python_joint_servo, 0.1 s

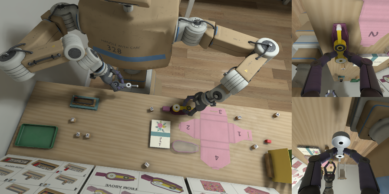R joints 100 18 -76 139 -71 3 30, 228 -19 931, -3 47 -88, -100 -7 0, 12, tips 0 -15 145, 0 14 146. L joints 94 81 -92 129 -69 15 -36, 282 320 848, 3 -43 -90, 100 6 0, 12, tips 0 15 145, 0 -14 145. Torso joints 418. Base. Camera 594 113 1693, -38 -1 -92, -11 99 4
right.servo_j([1.748, 0.322, -1.328, 2.418, -1.233, 0.058, 0.531])
right.gripper.move(0.012)
right.move_thumb(0.000, -0.015, 0.145)
right.move_index(0.000, 0.014, 0.146)
left.servo_j([1.646, 1.420, -1.613, 2.251, -1.203, 0.263, -0.632])
left.gripper.move(0.012)
left.move_thumb(0.000, 0.015, 0.145)
left.move_index(0.000, -0.014, 0.145)
torso.move(0.418)
base.move(0.000, 0.000, 0.000)

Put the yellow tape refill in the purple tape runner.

right.gripper.move(0.000)
right.move_thumb(0.000, -0.002, 0.140)
right.move_index(0.000, -0.006, 0.136)
left.servo_j([1.646, 1.415, -1.612, 2.254, -1.202, 0.261, -0.625])
left.gripper.move(0.000)
left.move_thumb(0.000, 0.002, 0.140)
left.move_index(0.000, 0.005, 0.137)
